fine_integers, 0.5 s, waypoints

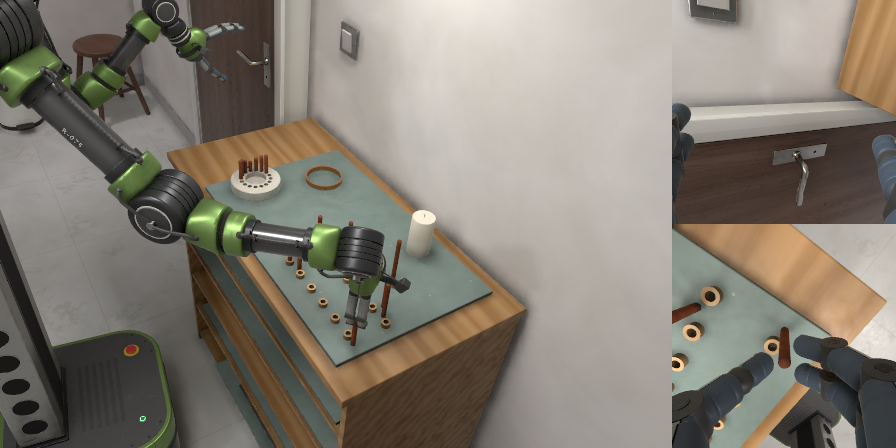R 616 -531 972, 1 0 -100, -65 -76 0, 14, tips 0 -16 145, 12 15 147, -12 15 146. L 576 325 1161, 91 19 -38, -37 -8 -93, 126, tips 0 75 145, 12 -74 147, -12 -74 147. Base. Camera 229 -1209 1825, 33 70 -63, 93 -37 6
61649,-53051,97150,-29430,10919,-102,1423,0,-1633,14507,1152,1543,14663,-1152,1457,14629,57582,32540,116140,-16091,12958,-8770,12610,0,7518,14543,1151,-7408,14653,-1152,-7408,14653,0,0,0

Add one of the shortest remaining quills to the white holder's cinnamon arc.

61576,-52858,96583,-29431,10914,-96,1477,0,-1640,14504,1151,1593,14673,-1151,1468,14624,57586,32537,116141,-16106,12953,-8787,12610,0,7519,14543,1151,-7410,14652,-1152,-7410,14652,-4,4,1
